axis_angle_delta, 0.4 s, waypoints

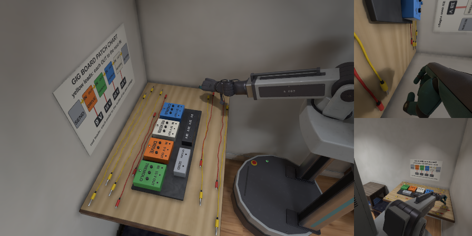R 637 -193 90, 14 -78 -61, 99 13 6, 9, tips 17 28 104, 18 68 105, 6 36 87, -9 32 78, -18 32 70. Base. Camera 463 849 902, 24 -65 -72, -94 -34 -1

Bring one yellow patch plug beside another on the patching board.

position: -0.8 -0.4 -4.3; rotation: -0.33 0.55 0.77 4.9; gripper: 0.9; thumb: 0.0 0.0 0.0; index: 0.0 0.0 0.0; middle: -0.1 0.0 0.0; ring: 0.0 0.0 -0.1; little: 0.1 0.1 0.0
